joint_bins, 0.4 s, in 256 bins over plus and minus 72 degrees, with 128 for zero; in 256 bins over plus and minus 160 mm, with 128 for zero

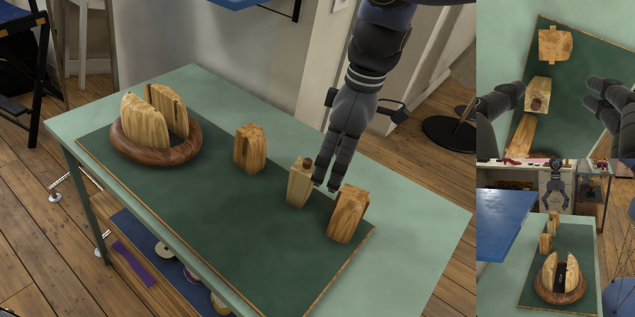R joints 129 34 -123 120 -66 23 -8, 658 -156 185, -1 0 -100, -100 0 1, 84, tips 0 -54 176, 15 52 178, -15 52 178. Torso joints 589. Camera 127 -187 626, 68 30 -67, 46 -89 6

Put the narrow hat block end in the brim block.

128 136 122 130 128 123 119 140 128 128 128 128 128 128 128 128 128 127
